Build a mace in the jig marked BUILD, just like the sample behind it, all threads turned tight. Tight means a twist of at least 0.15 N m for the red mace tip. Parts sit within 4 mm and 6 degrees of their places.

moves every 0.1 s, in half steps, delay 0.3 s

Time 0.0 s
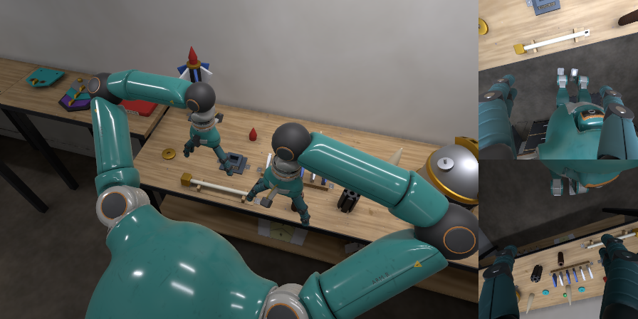C550 R521655343499600501415499553126t500425646i512574647m488574647e584613306 L473666388499600501585501447126t500575645i512426647m488426647e405622415

hold
R500502500 L500502500
Re502496499 Le498496501
Re501490497 Le497488499
R500502500e501484496 Le497482499
Re502480495 L500504500e496480499
Re502474493 Le495474498
Re502472493 Le494470496
Re501468491 Le496466495
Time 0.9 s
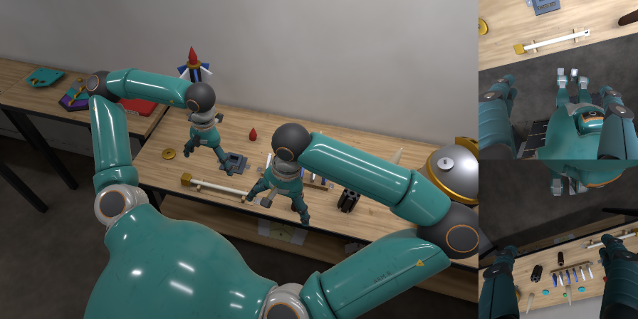C550 R521655343500600501415499553126t500425646i512574647m488574647e584611305 L473666388499600501585501447126t500575645i512426647m488426647e405620415

Re499466490 L501502502e495464493
R500502500e497466491 Le495464493
Re497466491 Le497464491
Re493462487 Le496460489
R499502498e493464486 Le498462488
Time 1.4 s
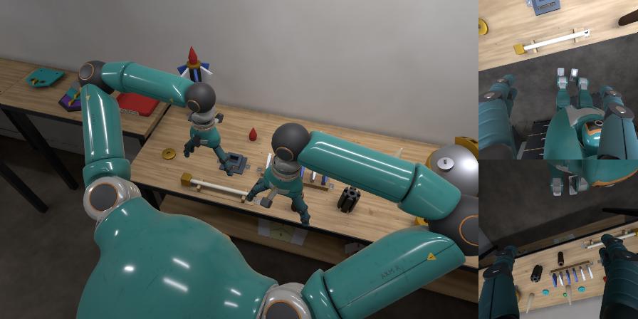C550 R521655343500600501415499553126t500425646i512574647m488574647e584602303 L473666388499600501584501446126t500575645i512426647m488426647e404611413

Re491468486 L502500499e498466488
R500500500e492474488 L500500500e499472485
R500498500e492478488 Le498478488
Re492480488 L501496502e496480489
R499500498 L500500500e500490494
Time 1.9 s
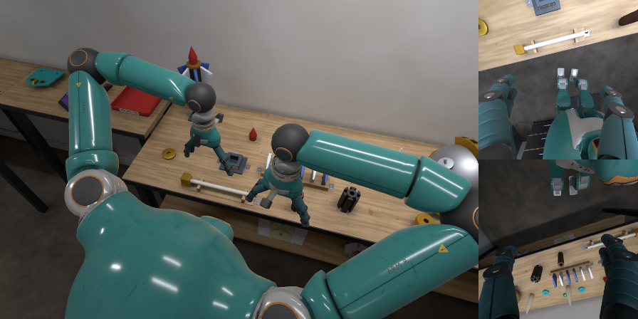C550 R521656343500600501415499553126t500425646i512574647m488574647e582593300 L473667388499600500584501446126t500575645i512426647m488426647e403601410

R500498500
L500496500
hold
hold
hold
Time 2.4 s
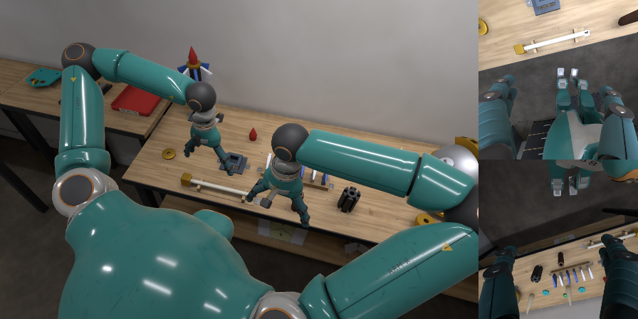C550 R521655343500600501416499554126t500425646i512574647m488574647e580588298 L473666388499600500584501446126t500575645i512426647m488426647e403597408

R489510512500492500500t500503500i500497500m500497500 L482502509t500497500i500503500m500503500
R476524530500484500500t500512500i500489500m500489500 L463508522t500488500i500512500m500512500
R462536549499470498500i500488500m500488500 L442514535t500488500i500512500m500512500
R452542563499458496500t500510499i500489499m500489499 L426518547t500490500i500511500m500511500
R443550573499446496500t500507499i500490499m500490499 L411522555t500493500i500511500m500511500
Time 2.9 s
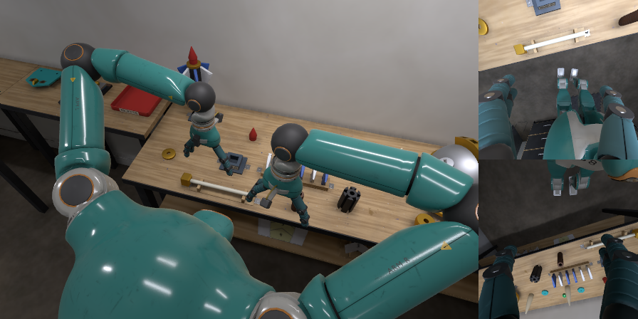C550 R520656344500600501414499551126t500426646i512573647m488573647e579589300 L472667389499600501584501446126t500574646i512427647m488427647e401597408

R438554577501438496500t500506500i500489500m500489500e437536599 L405522557t500494500i500511500m500511500
R437556580502434495500t500506500i500488500m500488500e432538590 L404522557t500495500i500511500m500511500
R438558581502430495500t500506500i500488500m500488500e429544582 L402524558502500499500t500494500i500511500m500511500
R439560581502428495500t500508500i500488500m500488500e429548574 L402524558t500493500i500504500m500504500
R439560579504428494500t500508500i500488500m500488500e429550563 L404524559t500492500i500504500m500504500
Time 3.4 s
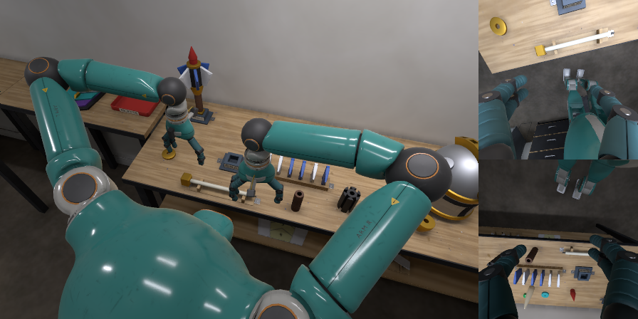C550 R507669362503600499401503511096t500442645i512554646m488554646e568597325 L451672402499600500584500446095t500558646i512446647m488446647e377604401

R441560578506426494500t500509500i500488500m500488500e428552553 L404522559t500491500i500504500m500504500
R443562578507426495500t500509500i500488500m500488500e431552544 L404524557t500501500i500502500m500502500
R444570577507426495500t500509500i500488500m500488500e433556538 L402526558t500491499i500510499m500510499
R448574574508428497500t500510500i500494500m500494500e439560530 L402524560t500497500i500501500m500501500
R459572563508436497500t500512500i500495500m500495500 L402522560503500501500
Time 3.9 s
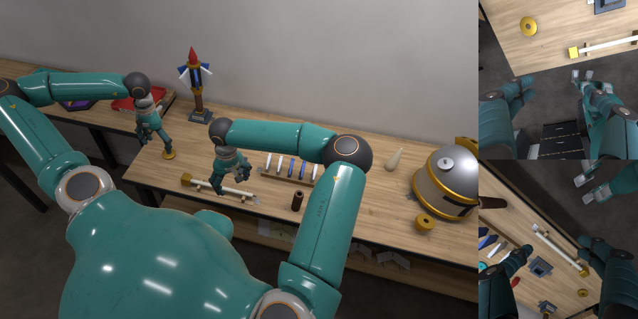C550 R490685384508600505416509446067t500452646i512536647m488536647e547610344 L424679418500600500584500446075t500548646i512456647m488456647e358608386

R469566551508448499500t500512500i500496500m500496500 L405522557t500499500i500497500m500497500
R482556534504464501500i500499500m500499500 L414522551t500499500
R494540519504480501500t500506499i500493499m500493499 L425518546
R499522509503490501500t500503500i500499500m500499500 L441514536
R501508502t500507499i500495499m500495499 L460510525
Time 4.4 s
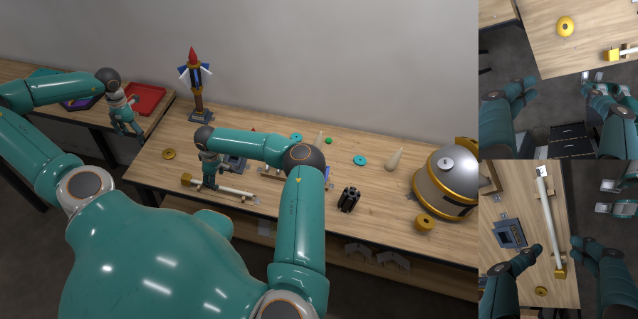C550 R478705402506599514463515408039t500469646i512525647m488525647e531627352 L397686434500600500584500446068t500544646i512459647m488459647e351609378

R501500502t500514496i500491497m500491497 L481504513
Rt500501500i500502500m500502500
R500500500 L500500500
Ri500506502m500506502
hold
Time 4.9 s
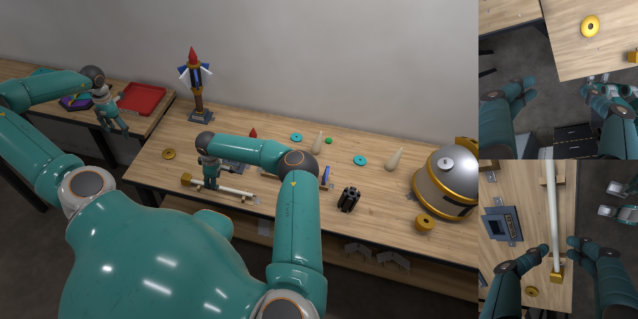C550 R477711405504599516473516405022t500480644i512518645m488518645e530631352 L383689442500600500584501446068t500543646i512458647m488458647e351609378

hold
R510502505499500498500
R519508510499502496500
R515524512
R508542510
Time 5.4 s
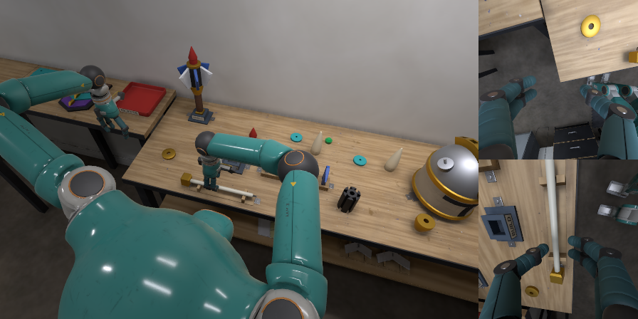C550 R477711405504599516473516405029t500477645i512523647m488523647e530631352 L383689442499600500584501446068t500543646i512458647m488458647e351609378

R503554509
R501556510e484532502
R501548508
R499536504
R501518502
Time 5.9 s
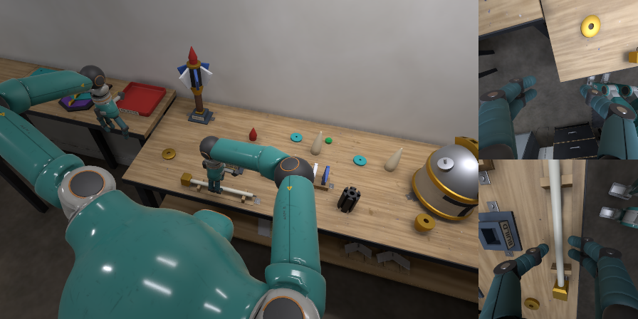C550 R480721408506599515472516405029t500476645i512523647m488523647e528637352 L383689442499600500584501446068t500543646i512458647m488458647e351609378

hold
R500500500
Rt500504500i500495500m500495500
hold
Rt500504500i500495500m500495500
Rt500504500i500495500m500495500
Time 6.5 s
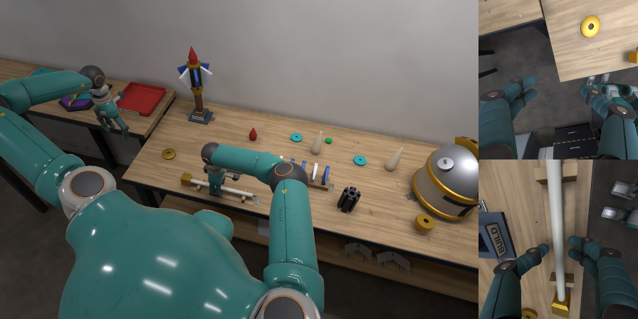C550 R480727409506599515472516405029t500477645i512523647m488523647e526642352 L383689442499600501584501446068t500543646i512458647m488458647e351609378

Rt500504500i500495500m500495500
Rt500504500i500495500m500495500
Rt500504501i500495500m500494500
Rt500499500i500499499m500499499
Rt500509496i500492496m500492496
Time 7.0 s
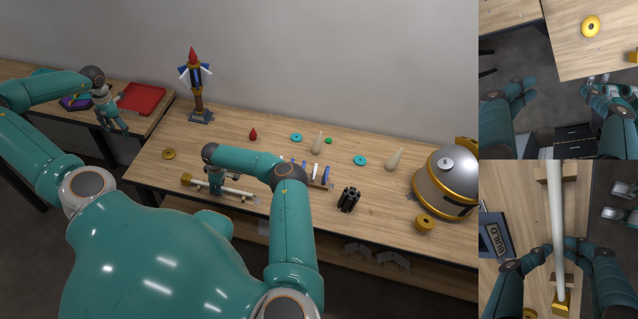C550 R480727409506599515472516405015t500483645i512515647m488515647e526642352 L383689442499600500584501446068t500543646i512458647m488458647e351609378

Rt500520490i500484493m500484493
Rt500527485i500479490m500478490
Rt500525486
Ri500479490
hold
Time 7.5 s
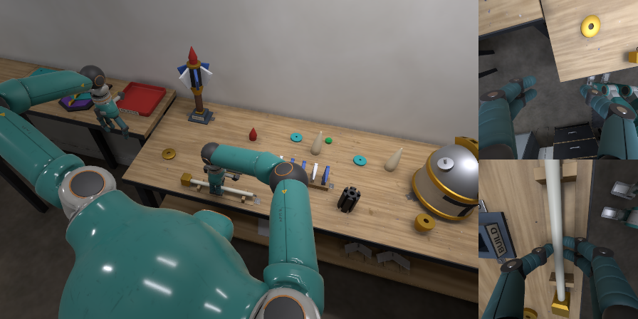C550 R480727409506599515472516405010t500486645i512513646m488513646e526642352 L383689442499600500584501446068t500543646i512458647m488458647e351609378

hold
R500482500
R501460502499498498500
R502440506499492492500
R503428509496482482500
R504418522495466468500
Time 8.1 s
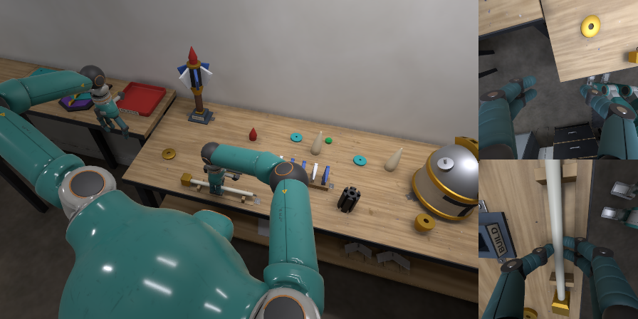C550 R480726409506599515472516405010t500486644i512513646m488513646e526641352 L383689442499600500584501446068t500543646i512458647m488458647e351609378

R505414532497450455500e425446503
R506420536501444449500e422448500
R510428539505444447500e435456495
R510438539511444447500e454460495
R510440541518444449500e472456493
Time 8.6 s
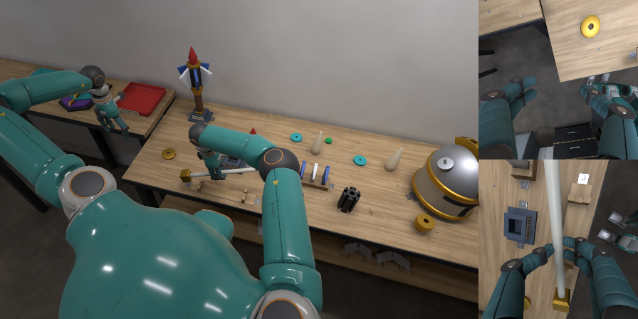C550 R482706414525595516501516401010t500486644i512513646m488513646e517629354 L383689442499600500584501446068t500543646i512458647m488458647e351609378

R511446538523444452500e488452491
R513450538526444455500
R515460537530444460500
R515464537536444464500
R515472537541444466500
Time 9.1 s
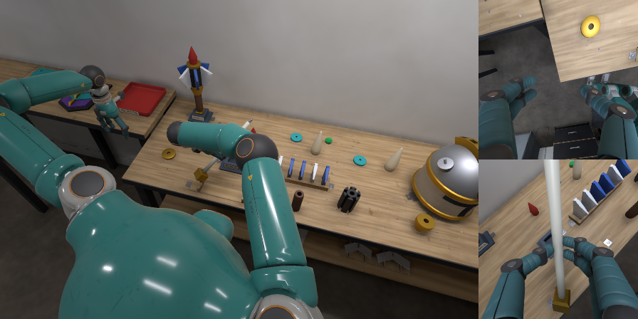C550 R485687425552571548558512419010t500486644i512513646m488513646e505617352 L383689442499600501584501446068t500543646i512458647m488458647e351609378

R515480537543444472500
R514490533543448478500
R513502530541452483500
R505518521534462488500e532554512
R503530514525472493500e538568512
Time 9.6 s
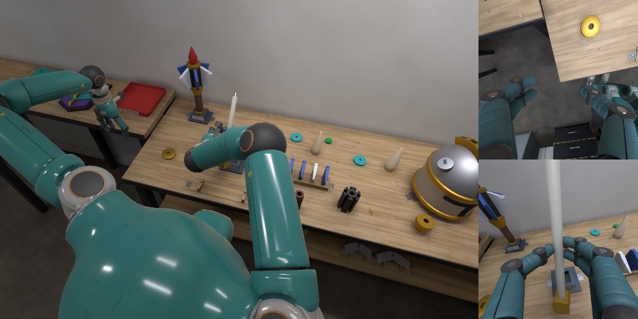C550 R489677437533529590593505464010t500486644i512513646m488513646e509608350 L383689442499600500584501446068t500543646i512458647m488458647e351609378

R500536506514484497500e537564508
R501532502506494498500e529552505
R498520501502498499500e522534503
Re515518501
hold
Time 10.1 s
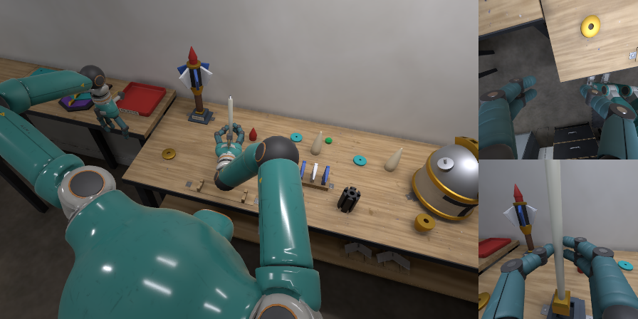C550 R490682442505501600600500495010t500486644i512513646m488513646e518622353 L383689442499600500584501446068t500543646i512458647m488458647e351609378

R500498500
Rt500524487i500479491m500478489
hold
hold
R510504505498508501500
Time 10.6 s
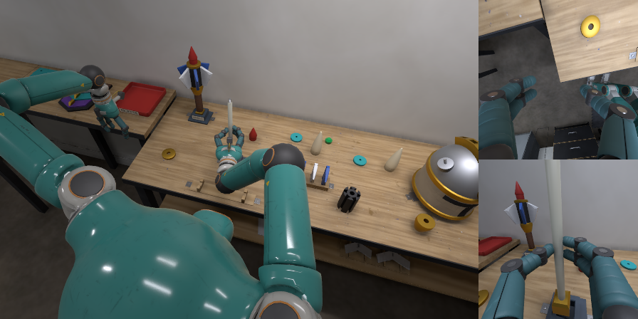C550 R490685442504500600600500496010t500486644i512513646m488513646e521627353 L383689442499600501584501446068t500543646i512458647m488458647e351609378

R518508509496514501500
R511514507498510501500
R503520501500504500500
R500526500
R500528500
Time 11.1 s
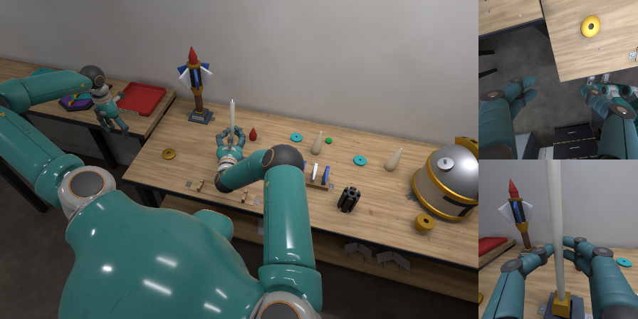C550 R493686443510502600600501490010t500486644i512513646m488513646e521628353 L383689442499600500584501446068t500543646i512458647m488458647e351609378

R500526500
R499524498t500518491i500484493m500483492e504526499
Rt500506497i500494498m500494498e508518499
R500504500t500499500i500501500m500501500
Rt500498500i500502500m500502500
